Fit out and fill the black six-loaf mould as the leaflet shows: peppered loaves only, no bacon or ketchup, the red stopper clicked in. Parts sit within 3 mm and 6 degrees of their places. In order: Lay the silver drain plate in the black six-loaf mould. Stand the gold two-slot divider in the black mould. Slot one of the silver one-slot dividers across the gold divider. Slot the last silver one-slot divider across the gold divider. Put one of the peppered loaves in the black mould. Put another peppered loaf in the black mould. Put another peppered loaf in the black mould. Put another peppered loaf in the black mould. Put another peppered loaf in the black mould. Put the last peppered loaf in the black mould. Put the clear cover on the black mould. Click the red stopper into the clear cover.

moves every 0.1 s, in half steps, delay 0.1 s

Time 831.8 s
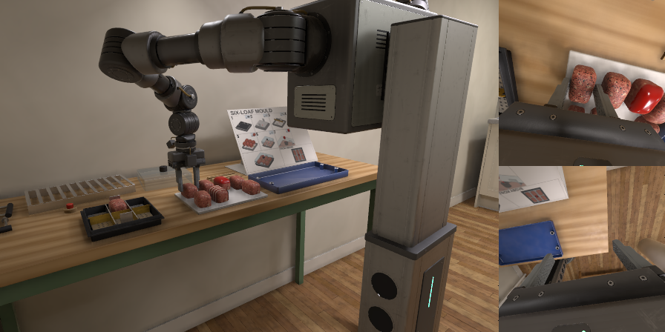C514 R605520595500600500580500560110e654428564 L446580491500600500584500554046e423479445

L500500500500500500497
hold
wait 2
L500500500500500500497
hold
L500500500500500500497
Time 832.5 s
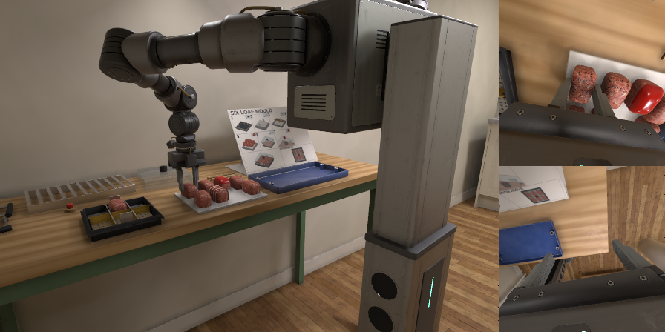C514 R605520595500600500580500560110e654428564 L446580491500600500584500554040e423479445

hold
hold
hold
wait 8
L500476500
L497452497
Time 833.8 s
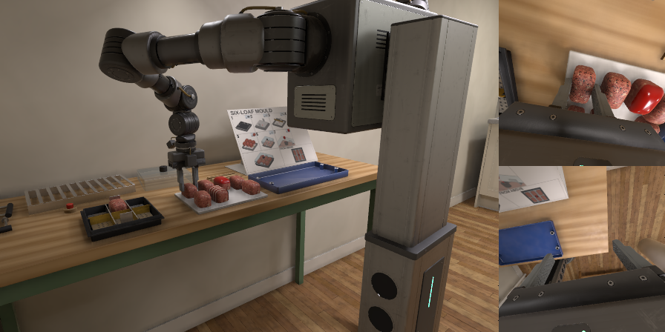C514 R605520595500600500580500560110e654428564 L446579491500600500584500554037e423478445

L483430492
L464428481
L436442464e486458438
L416470448e486474428
L410490436e485490416
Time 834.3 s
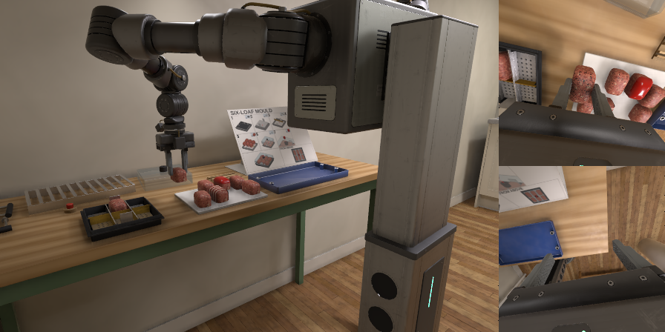C514 R605520595500600500580500560110e654428564 L437565486500600500584500554037e421469437

L416496425e489498414
L428500414e493502410
L440500408e496502402
L452498400
L465500397
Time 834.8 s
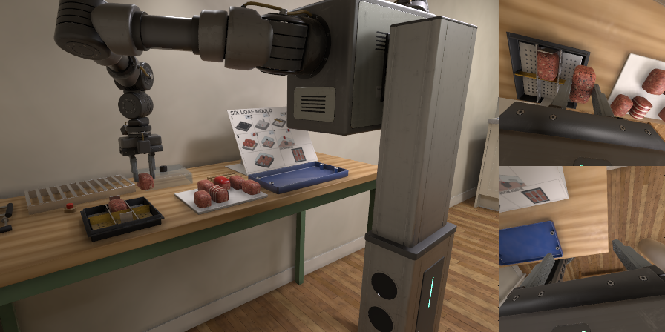C514 R605520595500600500580500560110e655429564 L417564466500600500584500554037e418468413

L476506393
L485510401500498500500
L489514424
L493516448
L494512475
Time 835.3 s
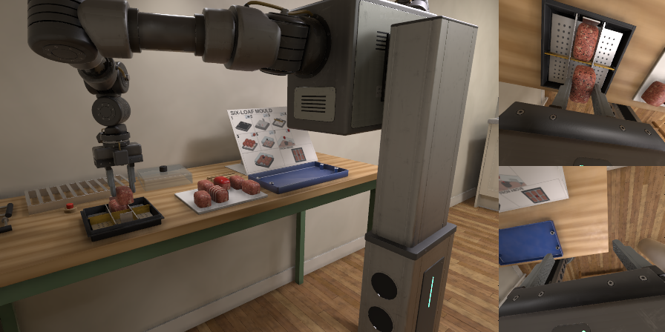C514 R605520594500600500580500560110e655429564 L412566442500600500584499555037e421472388

hold
hold
hold
hold
hold
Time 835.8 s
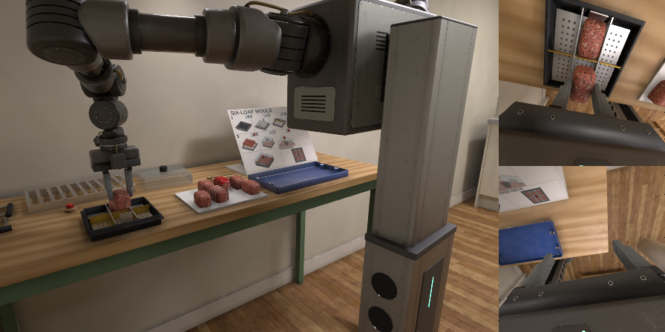C514 R605520595500600500580500560110e655429564 L412568440500600500584500555037e422473386

hold
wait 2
L502510501
L503522500
L501532498502502501500
L500536500
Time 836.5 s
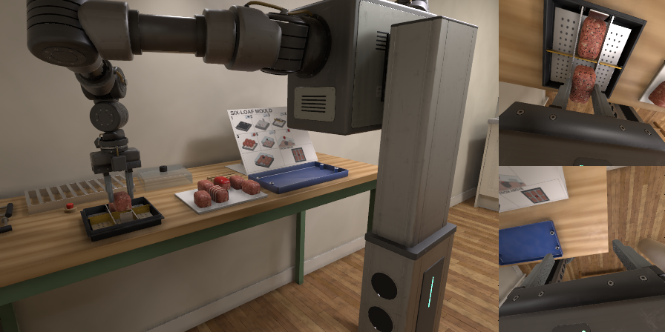C514 R605520595500600500580500560110e655429564 L412570440500600500584500555037e422474387

L500534500
L500530500
L500524500
L500516500
L500510500
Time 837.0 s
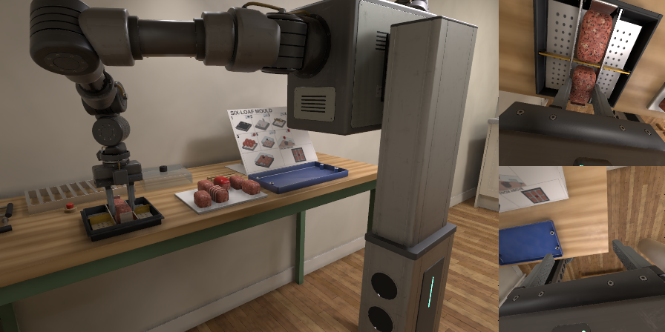C514 R605520595500600500580500560110e655429564 L412579440500600500584500554037e421477389

hold
hold
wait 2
L500500500500500500509
hold
hold
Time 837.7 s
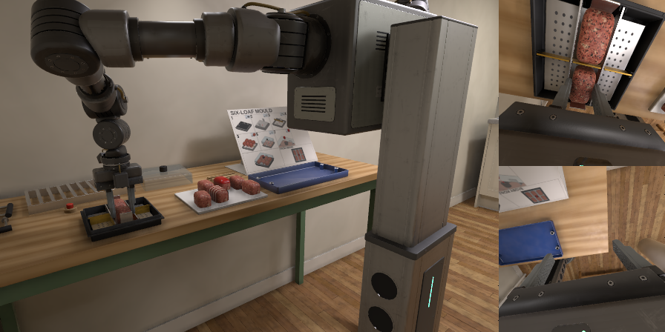C514 R605520595500600500580500560110e655429564 L412580440500600501584500554037e421478389

hold
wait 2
L500488500
L500466500
L515448510
L543444527500502500500
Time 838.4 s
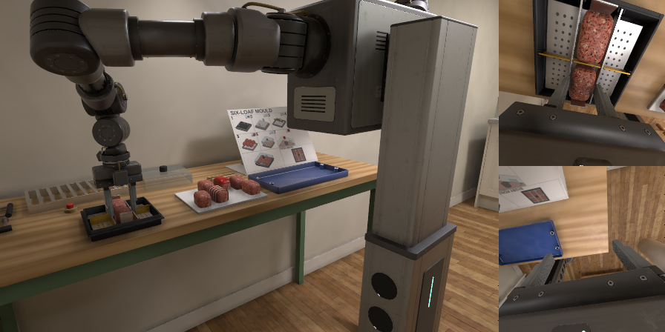C514 R605520595500600500580500560110e655429564 L412577440500600501584500554046e421477388

L570454544497504500500
L584474555497506500500
L588490563498508499500
L586498572498508499500
L582500574500508500500
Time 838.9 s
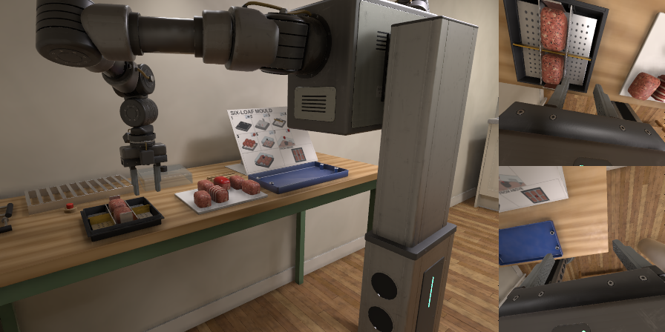C514 R605520595500600500580500560110e654429564 L429567451499600500586501551046e419473397

L583500572501508498500
L588500563500508497500e500492608
L590500551498508499500
L582502535500506500500
L566504523501504498500
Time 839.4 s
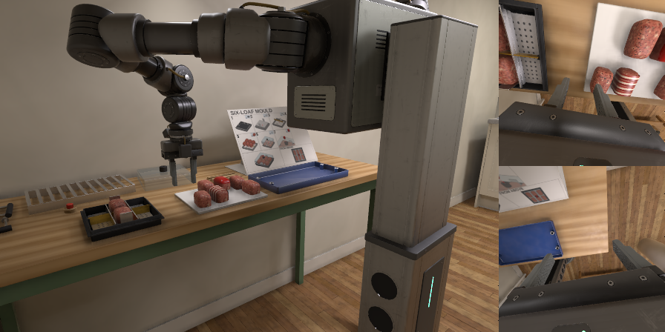C514 R605520595500600500580500560110e654428564 L451567468499600499589501545046e418472425

L541502510
L519500502
hold
hold
hold
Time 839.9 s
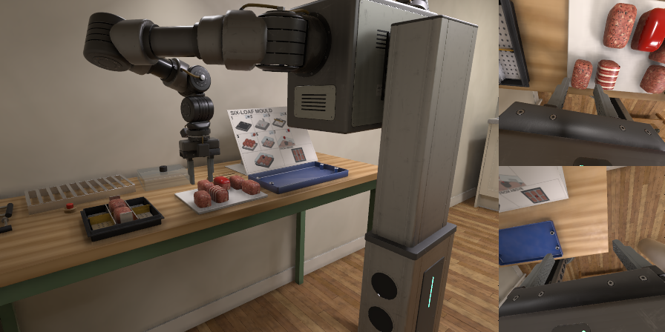C514 R605520594500600500580500560110e654428564 L460568471500600500590500543046e420473435

hold
hold
hold
L498516499500502500500
L498534499
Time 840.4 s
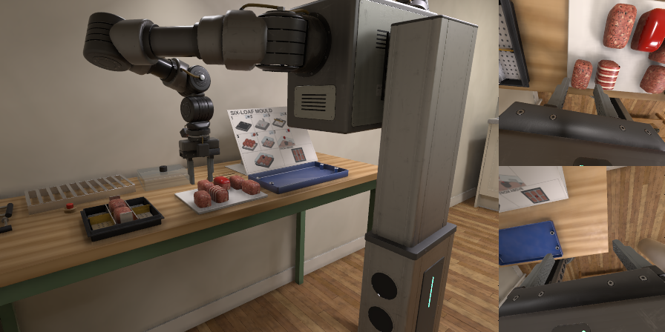C514 R605520595500600500580500560110e654428564 L460568471500600500590500543046e420473435

L498544499500502500500
L500544500
L500540500
L500532500
L501520498
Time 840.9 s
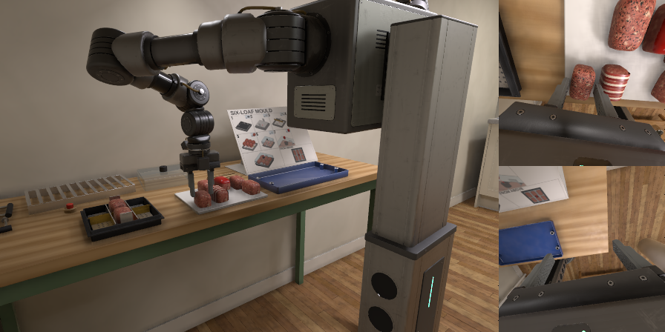C514 R605520595500600500580500560110e654428564 L460579471500600499591500542046e420482435

hold
L500500500
hold
hold
L500500500500500500497
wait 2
L500498500500500500496
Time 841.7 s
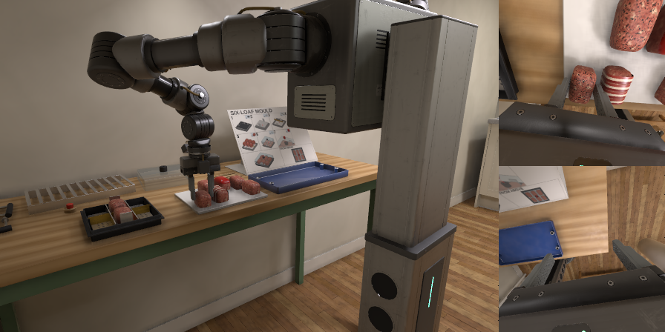C514 R605520595500600500580500560110e654428564 L460580471500600500591500542043e420483435

hold
L500500500502500501497
hold
hold
hold
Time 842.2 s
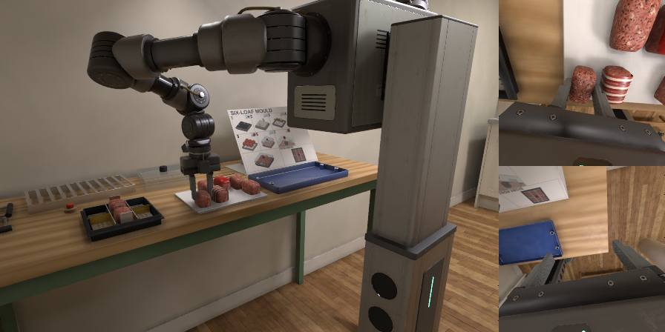C514 R605520595500600500580500560110e654428564 L460580471499600500591500542038e420483435

L500500497498500499497
L498500499498500499496
hold
L500500500
Le501492506
hold
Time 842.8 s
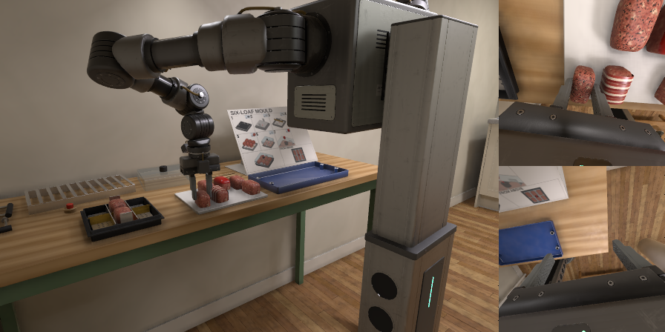C514 R605520595500600500580500560110e654428564 L460580471500600500591500542035e420483435

hold
hold
hold
L500478500
L497454500
L483434499
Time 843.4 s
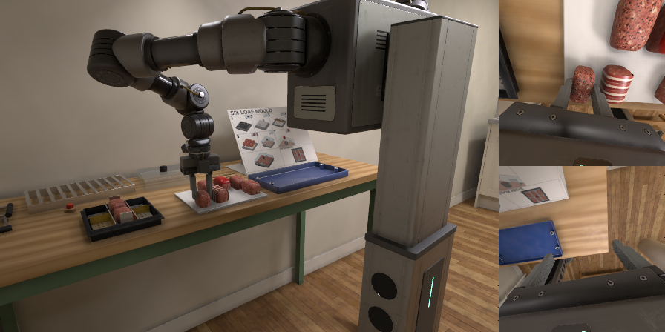C514 R605520595500600500580500560110e654428564 L460579471500600500591500542035e420481436

L465428492500498500500
L437442486500496500500
L413468474500494500500
L399488465500492500500
L398496461500492500500e500496418
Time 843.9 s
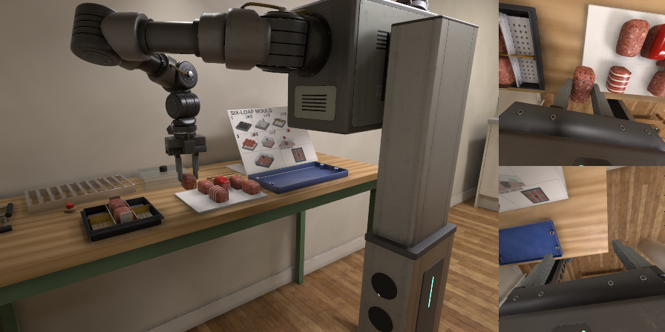C514 R605520595500600500580500560110e655428564 L448565468500600500590500544035e418471422

L398500461500494500500e502498424
L399498465500494503500e503500436
L399498465500494503500e504502447
L397500466499494502500e504504463
L395500467500494500500e504500473
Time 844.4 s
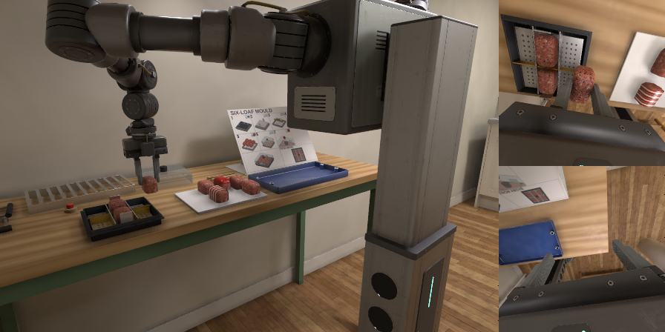C514 R605520595500600500580500560110e655428564 L422564459500600500587500550035e418471403

L395502467
L401504470500496503500
L410508471499494502500
L429514479
L452516487
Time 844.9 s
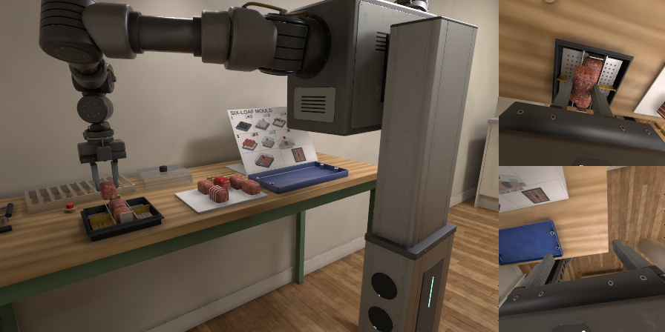C514 R605520594500600500580500560110e655429564 L396565450500600500584500554035e419472400

L478512492
L494504498
hold
hold
hold
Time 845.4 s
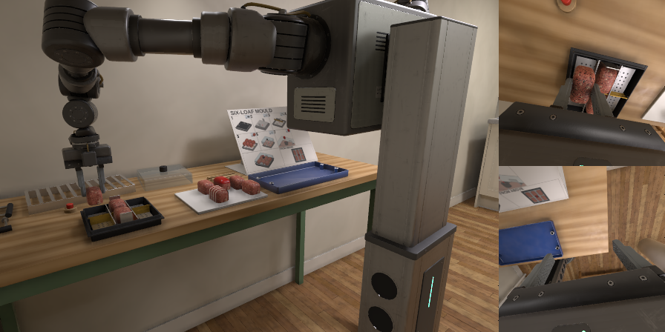C514 R605520595500600500580500560110e655429564 L390568448500600500584500554035e419473401

hold
hold
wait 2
L500510500502498501500
L499524502
L499534502
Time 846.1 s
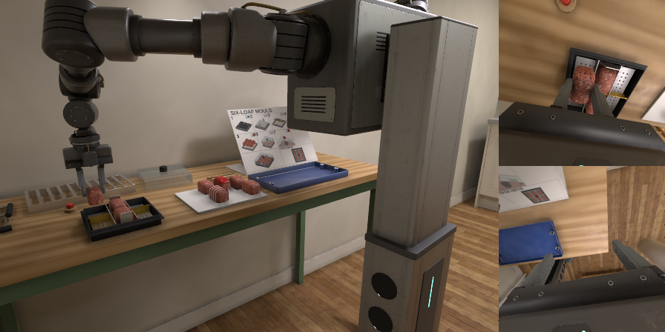C514 R605520595500600500580500560110e654429564 L390568449500600500584500555035e419473401

L499536502
L500534500
L501528498
L501522498
L500518500
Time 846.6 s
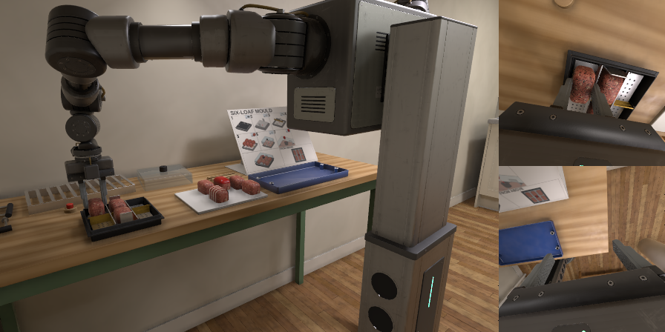C514 R605520595500600500580500560110e655429564 L390577449499600500584500555035e418478403

L500510500
L500504500
hold
hold
hold
L500500500500500500511
